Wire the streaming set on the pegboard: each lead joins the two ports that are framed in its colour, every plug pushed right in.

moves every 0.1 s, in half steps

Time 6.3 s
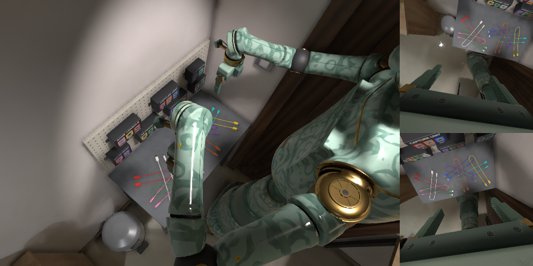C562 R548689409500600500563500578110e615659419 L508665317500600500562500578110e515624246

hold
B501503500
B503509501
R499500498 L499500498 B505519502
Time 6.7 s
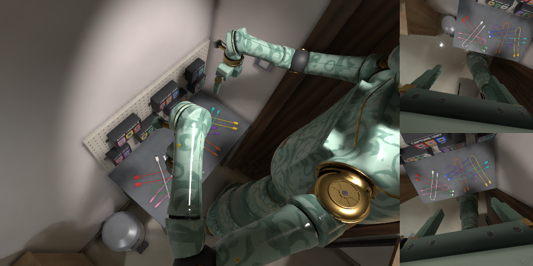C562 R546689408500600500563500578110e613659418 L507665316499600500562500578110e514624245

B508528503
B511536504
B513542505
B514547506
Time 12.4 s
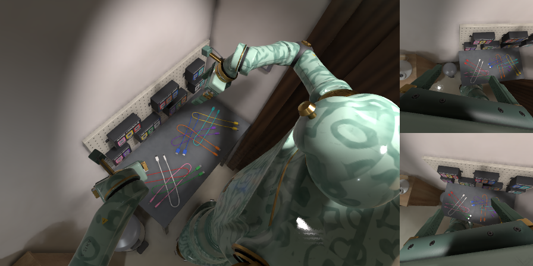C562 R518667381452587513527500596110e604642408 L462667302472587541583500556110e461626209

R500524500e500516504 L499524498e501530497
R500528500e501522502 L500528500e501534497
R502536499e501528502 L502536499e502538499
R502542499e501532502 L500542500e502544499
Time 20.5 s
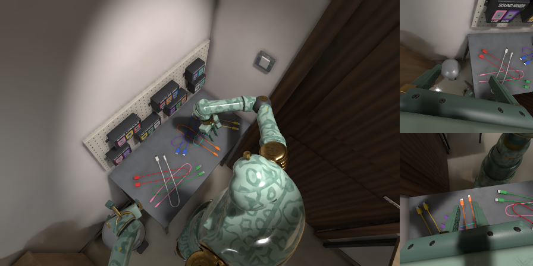C562 R553783392542587472444500417030e602730414 L449762293472586541583500556110e462719198

R517522531500434500500e481482505
R515522534500434500500e485490503
R513524538502434501500e493498500
R511528545502438501500e499508497
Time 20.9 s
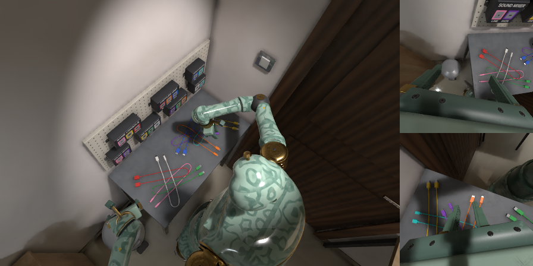C562 R556789400550587499498500400030e599728414 L449762293472586541583500556110e462719198

R505538563500454500500 L501498498
R498548580500472500500
R487554585
R480556586
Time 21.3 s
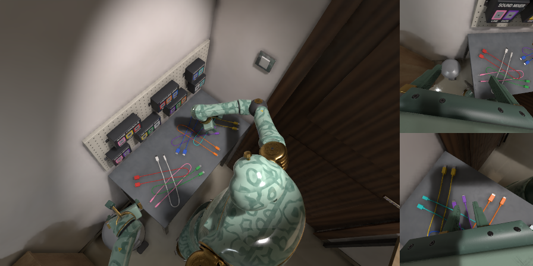C562 R555800418550586508516499401030e598735412 L449762293472586541583500556110e463719198

R480556570
R484550547
R490530524
R498510508
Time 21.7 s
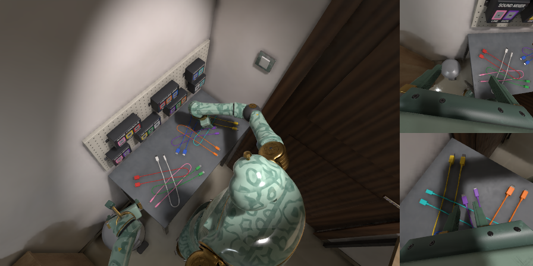C562 R552809427550586508516500401030e593742409 L449762293472586541583500556110e463719198

R500500500
hold
hold
hold
R515520506500496500491
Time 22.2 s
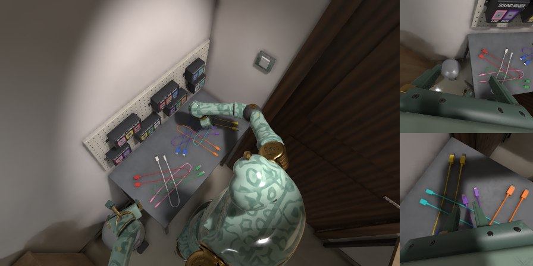C562 R552809427550586508516500401030e593742409 L449762293472586541583500556110e463719198

R530538513500492500500
R531536511500492500500
R519526507500494500500
R508524502
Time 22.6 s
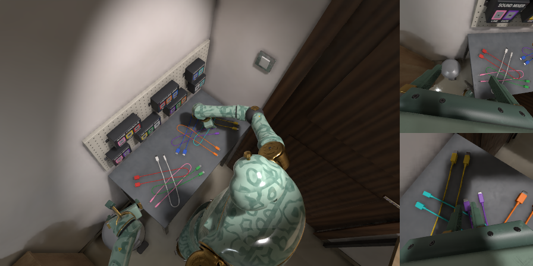C562 R558816429550586510521500402021e597746408 L449762293472586541583500556110e463719198

R502526501
R500524500
R502518501
R501512498
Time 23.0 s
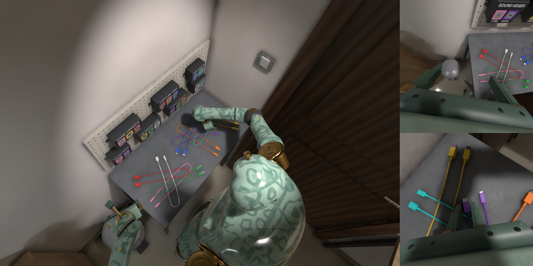C562 R558821429550586511521500402021e596748406 L449762293472586541583500556110e463719198

R501506498
R500504500
hold
hold
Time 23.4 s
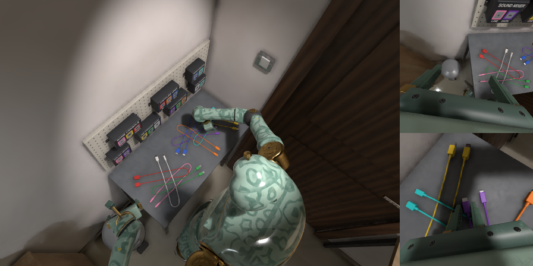C562 R558822429550586511521500402021e596749406 L449762293472586541583500556110e463719198

R501498498501500503479
hold
R500498500500500500500
hold
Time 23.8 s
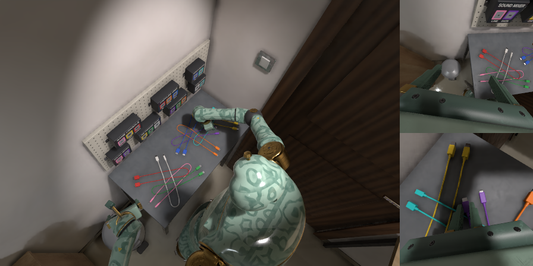C562 R558822429549587511521500402015e596749406 L449762293472586541583500556110e463719198

R500500500
hold
hold
hold
R505470487
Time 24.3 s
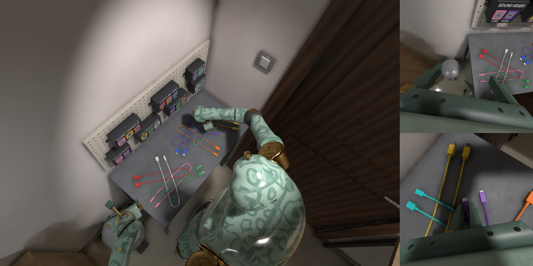C562 R558822429549586511521500402015e596749406 L449762293472586541583500556110e463719198

R513442473500504500500
R528450444500522500500
R540472419498538499500
R549496415499544497500
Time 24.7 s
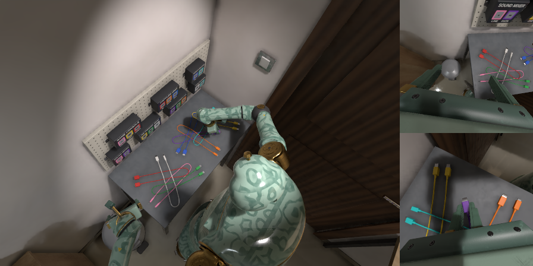C562 R564813416549587502503501400015e604742409 L449762293472586542583500556110e463719198

R553514425499542497500
R554522443498532499500
R550524466497518501500
R531524483498510499500
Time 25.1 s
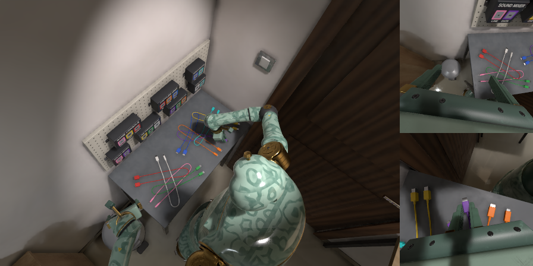C562 R575818405549587492483500401015e613741409 L449762293472586542583500556110e463719198

R510520494
R500514500500500500500
R500508500500500500512
R501504498
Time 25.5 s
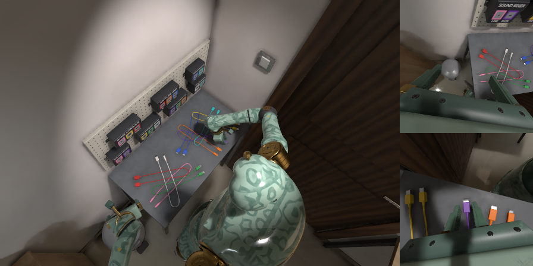C562 R575821405550586491482500402027e613742408 L449762293472586541583500556110e463719198

hold
hold
R500496500
R500478500
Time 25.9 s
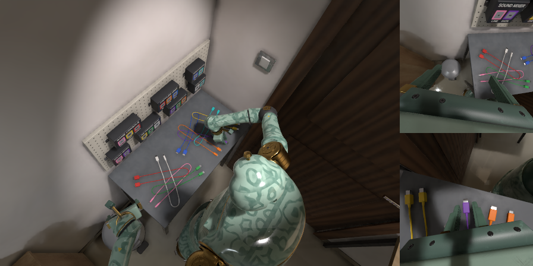C562 R575820405550586491482500402027e613743408 L449762293472586541583500556110e463719198

R497458501
R476446505
R458448508
R467468504500498500500
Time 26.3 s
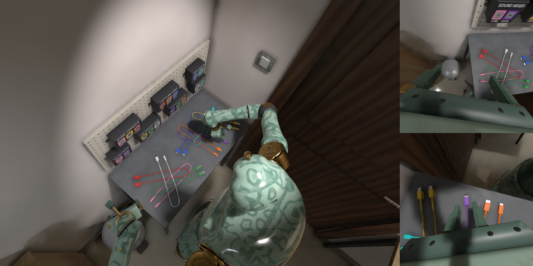C562 R569810406549586491482500402027e611739410 L449762293472586541583500556110e463719198

R490488501
hold
hold
R500500500
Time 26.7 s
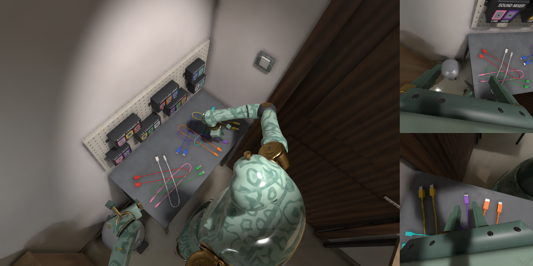C562 R569809406550586492483500401027e610738410 L449762293472586541583500556110e463719198

hold
R505516499500508500497
R514544499500522500497
R516554500500524500500
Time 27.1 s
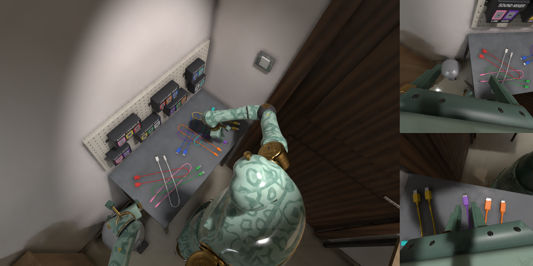C562 R571815406549586487473501404024e611740409 L449762293472586541583500556110e463719198

R510544499
R503528499
R500520500
R500516500
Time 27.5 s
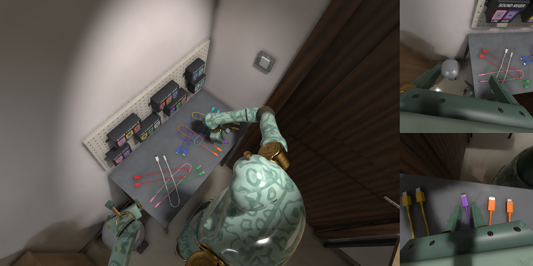C562 R572822406548586485470500405024e610744408 L449762293472586541583500556110e463719198

R500510500
hold
R501502498
hold
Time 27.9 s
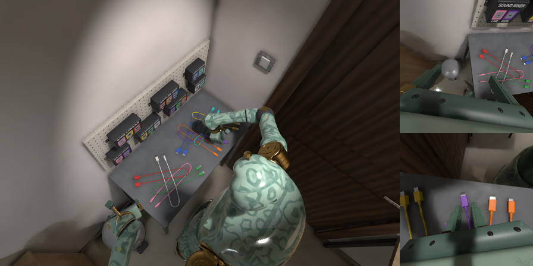C562 R572823406548586486470501404024e610744407 L449762293472586541583500556110e463719198

R500500500
hold
R500500500
R500504500
R501506498
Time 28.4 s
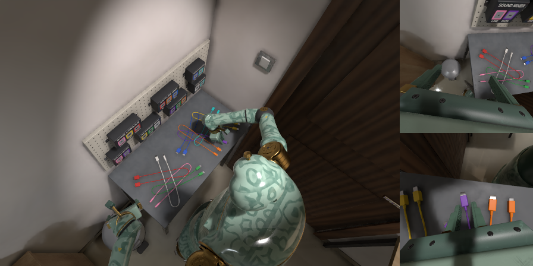C562 R572824406548586485470501404024e610745407 L449762293472586541583500556110e463719198

hold
hold
R500504500
R500508500
hold
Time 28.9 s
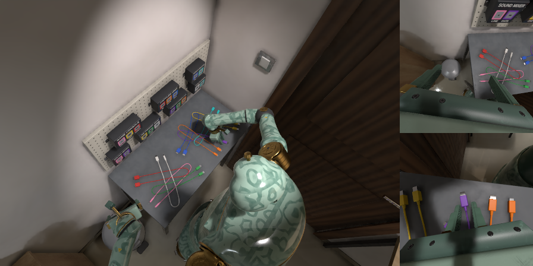C562 R572824406548586486470501404024e610745407 L449762293472586542583500556110e463719198

hold
hold
R511508497499500502476
R516506496
R516506493
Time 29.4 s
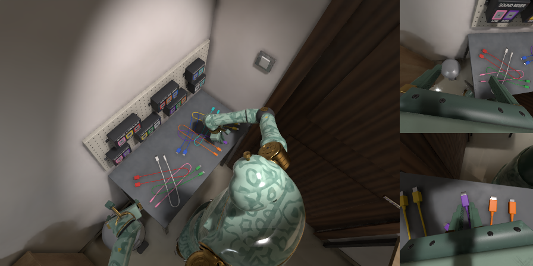C562 R573824406548587486471500404015e611744407 L449762293472586541583500556110e463719198

hold
hold
hold
hold
hold
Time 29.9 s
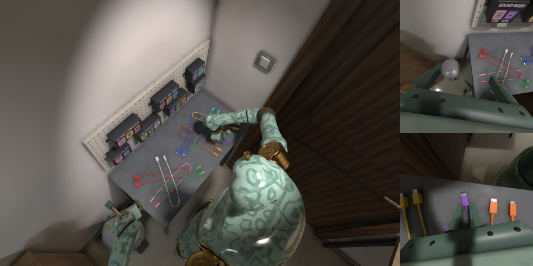C562 R573824406548587486471500404014e611744407 L449762293472586542583500556110e463719198

R505504499500500500510
R508502498500500500506
R517500498
R525502493
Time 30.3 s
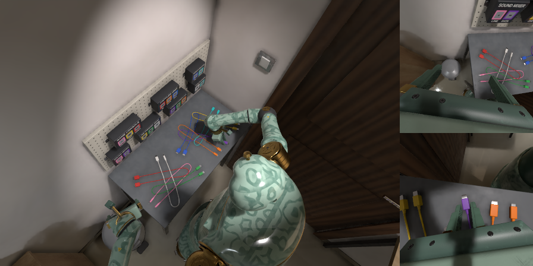C562 R575824405548587486471501404020e613744407 L449762293472586541583500556110e463719198

R519504495
R509506496
R506506497498502499479
hold
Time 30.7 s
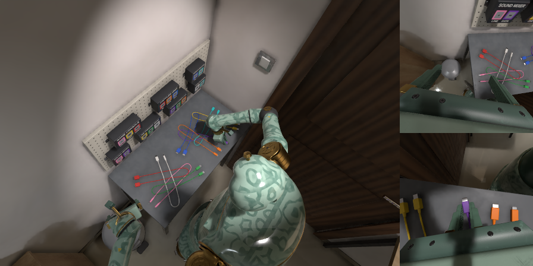C562 R576824405547587485470500405015e614743407 L449762293472586542583500556110e463719198

hold
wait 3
R497460498498508499500
R488412497498518499500
R472386500500538500500
